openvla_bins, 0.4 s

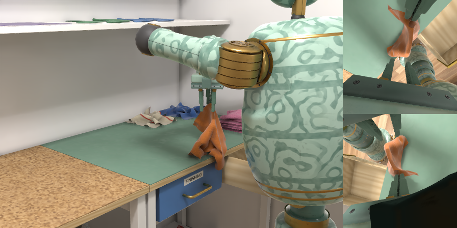R 147 -48 1579, -5 100 0, -98 -5 19, 2. L 128 -21 1472, 1 97 24, 98 4 -19, 30. Base. Camera 1312, 0 -97 -24

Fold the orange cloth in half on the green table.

127 119 125 128 146 132 10 122 125 122 130 121 123 70 128 128 128
